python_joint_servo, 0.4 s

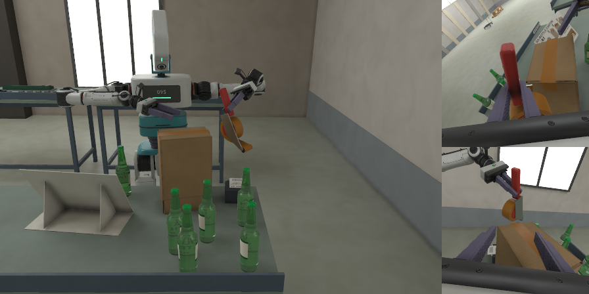R joints 93 49 -89 131 51 -21 45, 425 64 1177, 37 90 -24, 92 -38 0, 88. L joints 135 85 -114 105 126 -54 -55, 516 308 1221, 61 -62 -48, -79 -49 -37, 22. Torso joints 395. Base. Camera 2037 62 1592, -93 13 -34, 14 99 1
right.servo_j([1.630, 0.855, -1.556, 2.287, 0.885, -0.363, 0.781])
right.gripper.move(0.088)
left.servo_j([2.363, 1.489, -1.995, 1.832, 2.206, -0.942, -0.961])
left.gripper.move(0.022)
torso.move(0.395)
base.move(0.000, 0.000, 0.000)

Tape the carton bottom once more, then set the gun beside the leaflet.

right.servo_j([1.633, 0.857, -1.556, 2.289, 0.888, -0.363, 0.780])
left.servo_j([2.349, 1.277, -2.010, 1.719, 2.221, -1.055, -1.502])
left.gripper.move(0.000)
